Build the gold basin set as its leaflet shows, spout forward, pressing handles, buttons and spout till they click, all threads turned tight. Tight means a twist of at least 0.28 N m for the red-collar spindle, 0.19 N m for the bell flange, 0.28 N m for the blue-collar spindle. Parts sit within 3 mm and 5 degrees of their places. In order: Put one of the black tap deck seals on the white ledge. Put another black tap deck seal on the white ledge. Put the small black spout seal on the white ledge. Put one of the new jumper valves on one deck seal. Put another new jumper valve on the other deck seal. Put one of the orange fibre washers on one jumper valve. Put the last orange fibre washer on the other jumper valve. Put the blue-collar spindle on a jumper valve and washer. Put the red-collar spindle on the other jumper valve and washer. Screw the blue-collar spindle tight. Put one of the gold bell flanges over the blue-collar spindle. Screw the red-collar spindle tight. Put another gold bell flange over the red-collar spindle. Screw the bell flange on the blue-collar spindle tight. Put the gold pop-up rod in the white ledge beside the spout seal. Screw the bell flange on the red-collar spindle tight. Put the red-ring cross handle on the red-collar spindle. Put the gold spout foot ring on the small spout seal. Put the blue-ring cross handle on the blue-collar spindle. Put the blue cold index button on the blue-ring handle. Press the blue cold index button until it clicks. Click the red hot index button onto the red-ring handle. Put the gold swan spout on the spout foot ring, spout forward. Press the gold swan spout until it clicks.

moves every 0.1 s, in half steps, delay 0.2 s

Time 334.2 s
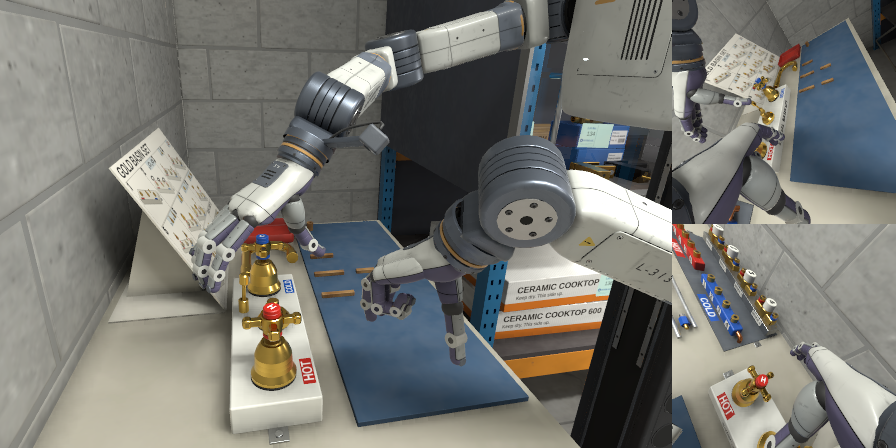C520 R479561373499600498424498435096t515468611i521623613m504625613r488625610l471620589e526498465 L523572358500600500567500426096t515513623i524394624m506394625r490460566l479461560e613549333

R485538613501516499500t500501500i500498501e506514589
R485538610501518499500t500505503i500496502m500498501e512514586
R484538614501520499500t501500500i500499501m500499501e514514583
R482538613501522499500t500505503i500498502m500498501e518512578
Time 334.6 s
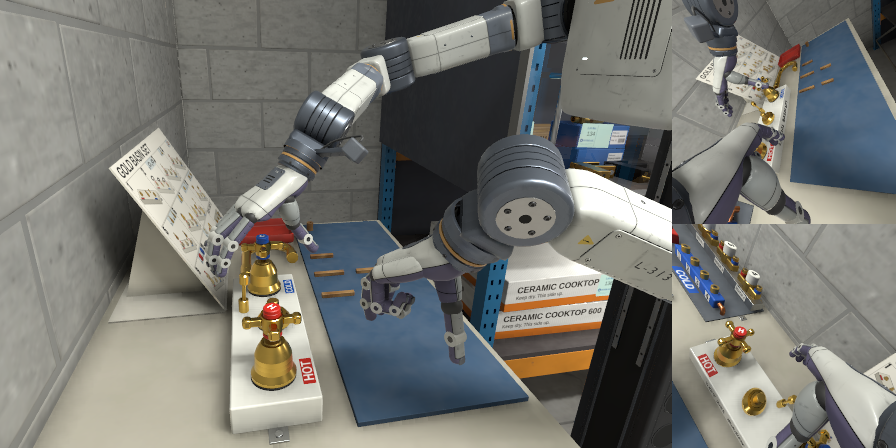C520 R475570399500600498417499445096t515472613i521620615m504622615r488623611l471619591e526501488 L523572358500600500567500426096t515513623i524394624m506394625r490460566l479461560e613548333

R484538614501522499500t500499499i500502499m500501500e521510572
R483536611500522497500m500501499e522510568
R483536611500522497500e525508565
R483538611501522499500e526508561
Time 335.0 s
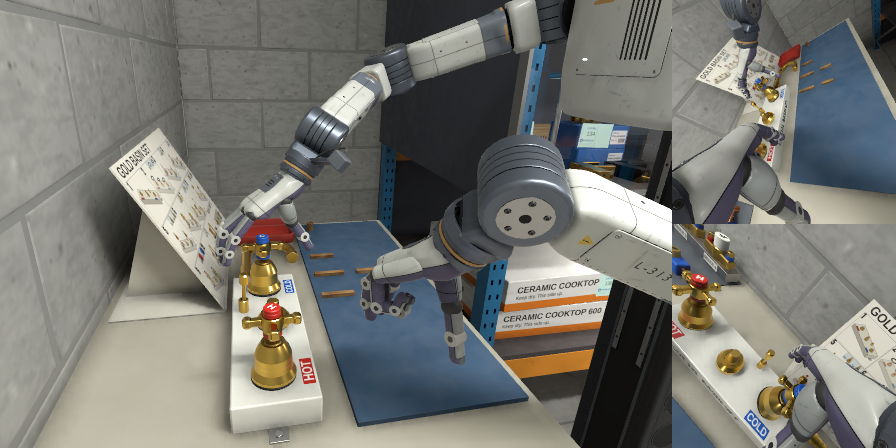C520 R472576418500600498410500456096t515474615i521620616m504621616r488623611l471619591e528503500 L523571358500600500567500426096t515513623i524394624m506394625r490460566l479461560e613549333

R484538614501522499500e529504561
R484538614500520500500e529506555
R482538616500516500500e528504552
R482536613500512500500e527504545
